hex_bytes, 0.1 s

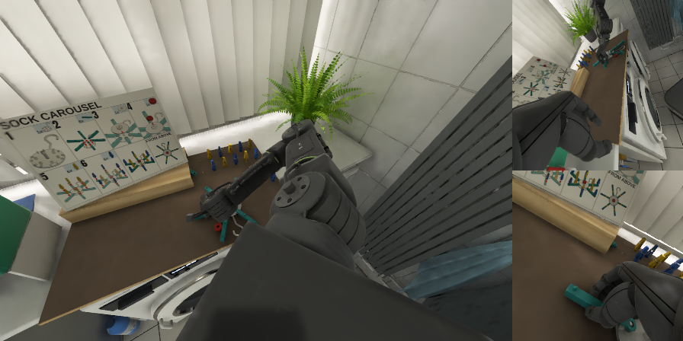R -184 558 315, -25 96 -9, -38 -1 93, 10, tips 12 27 104, 19 50 105, 4 50 105, -8 36 47, -18 35 43. L -519 380 -58, 0 100 0, -46 1 -89, 14, tips 12 -21 104, 12 -58 105, 6 -36 62, -8 -34 55, -18 -33 50. Base. Head -63 47. Camera 584, 0 73 69, 100 0 0

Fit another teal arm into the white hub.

800800800800800800D757FF7ED8027F680E80380080F7FF800800800800800800800800800800800800D55800800800800800800800800800800800800800800800800800800800800
